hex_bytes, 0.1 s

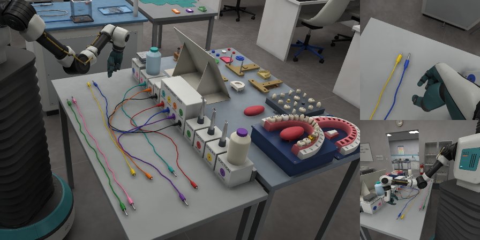R -294 934 1734, -6 80 -60, -30 56 77, 13, tips 15 27 124, 15 66 125, 7 44 74, -10 41 65, -22 39 60. Base. Camera 1022, 5 57 82, 100 -9 0

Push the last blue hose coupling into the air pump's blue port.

8178098027D17AB729DC3800800800800800800800800800800800800800800800800800800
